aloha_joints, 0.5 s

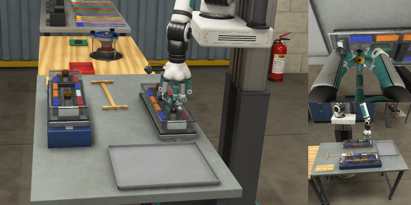R joints -61 36 120 0 24 -159, 274 383 960, 0 -1 -100, -77 -64 0, 22, tips 0 -19 146, 17 -6 145, 11 15 145, -11 16 146, -18 -6 146. Torso joints 836. Base. Camera 540 2069 1583, -11 -93 -35, -99 10 5
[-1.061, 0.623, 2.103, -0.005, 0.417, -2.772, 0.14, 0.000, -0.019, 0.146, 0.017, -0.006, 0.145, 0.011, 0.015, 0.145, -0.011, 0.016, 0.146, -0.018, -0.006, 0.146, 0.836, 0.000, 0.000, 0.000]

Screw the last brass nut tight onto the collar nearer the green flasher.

[-1.065, 0.630, 2.104, -0.006, 0.402, -2.776, 0.05, 0.000, -0.009, 0.140, 0.007, -0.002, 0.140, 0.004, 0.005, 0.139, -0.004, 0.003, 0.138, -0.007, -0.002, 0.139, 0.836, 0.000, 0.000, 0.000]
